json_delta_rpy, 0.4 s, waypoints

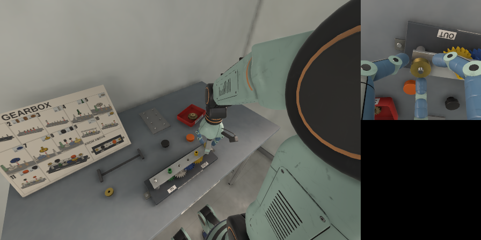R 257 -143 83, 0 0 -100, 35 94 0, 38, tips 0 -28 147, 23 14 146, -23 14 147. Base. Camera 46 161 569, 58 -43 -69, -60 -80 0

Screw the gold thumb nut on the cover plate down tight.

{"arm": {"position": {"x": -0.1, "y": 0.0, "z": 0.0}, "rotation": {"roll": 0.0, "pitch": 0.0, "yaw": 51.9}, "grip": 0.20, "thumb": {"thumb_x": 0.0, "thumb_y": 6.0, "thumb_z": -1.0}, "index": {"index_x": -4.0, "index_y": -2.0, "index_z": 0.0}, "middle": {"middle_x": 4.0, "middle_y": -3.0, "middle_z": 0.0}}}
